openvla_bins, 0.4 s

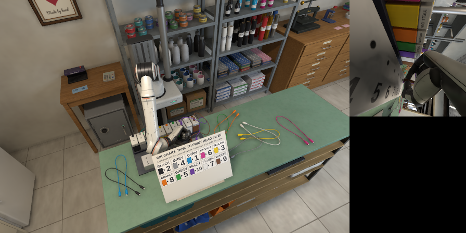R 110 156 1261, 89 30 35, 2 -78 63, 0, tips 24 53 154, 26 80 158, 9 65 88, -14 62 79, -31 59 72. Base. Camera 1960, -7 -68 -73

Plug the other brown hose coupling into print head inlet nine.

129 131 131 128 128 128 1 128 128 128 128 128 128 128 128 128 128 128 128 128 128 128 128 128 128
